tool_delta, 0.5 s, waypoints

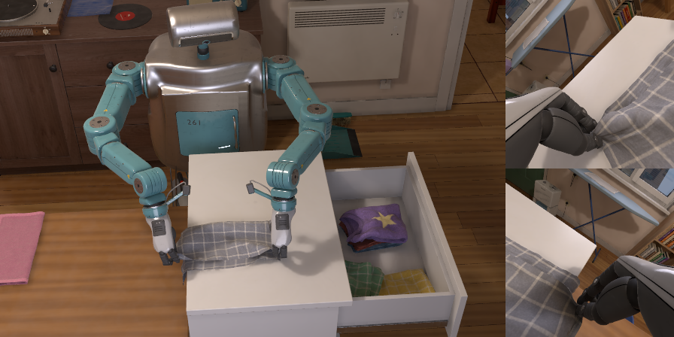R -233 1371 1253, 17 98 14, 3 13 -99, 0, tips 15 39 125, 21 51 126, 4 48 126. L 43 1367 1271, -1 98 21, -4 -21 98, 0, tips 15 -40 125, 22 -51 126, 4 -47 126. Base. Camera 1600, -1 65 76, 100 2 0

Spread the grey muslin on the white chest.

R500502499498500499500t501509498i499493498m500497498 L500499499501500500500t500490497i499507497m500503499 B500500500
